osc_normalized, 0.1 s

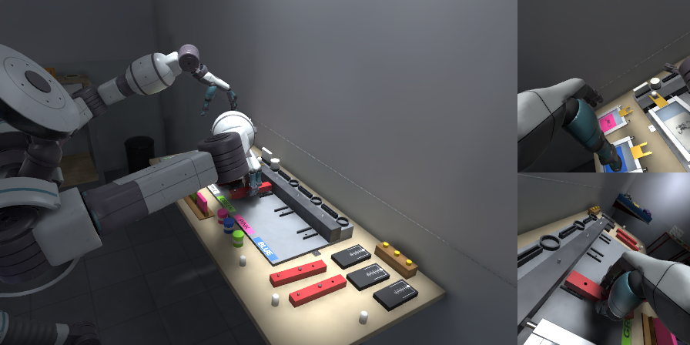R 798 109 915, 0 0 -100, -2 -100 0, 24, tips 21 36 153, 29 80 155, 6 80 154. L 824 433 1124, 0 0 -100, -100 0 0, 119, tips 22 14 152, 30 -130 154, 6 -130 154. Base. Camera 189 -933 1616, 47 75 -46, 86 -51 4

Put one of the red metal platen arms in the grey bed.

[0.013, 0.001, -0.011, 0.000, 0.000, 0.000, 0.85, 0.000, 0.000, 0.000, 0.000, 0.000, 0.000, 0.000, 0.000, 0.000, 0.000, 0.000, 0.000, 0.000, 0.000, 0.000, -1.00, 0.000, 0.000, 0.000, 0.000, 0.000, 0.000, 0.000, 0.000, 0.000, 0.000, 0.000, 0.000]
